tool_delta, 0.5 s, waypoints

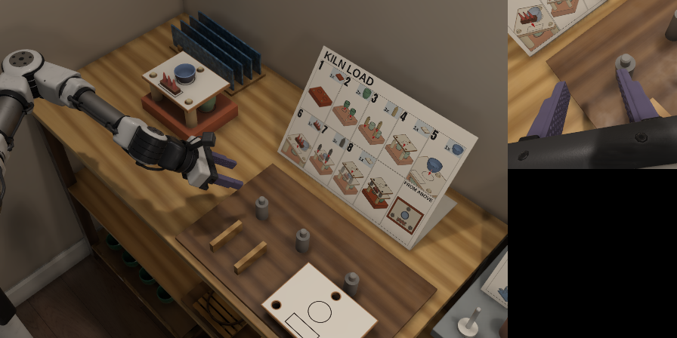R -58 1030 849, 75 64 18, 25 -2 -97, 52. Base. Camera 1154, -1 77 64, 100 1 0

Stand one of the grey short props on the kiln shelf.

R505549529493507507500 B500500500
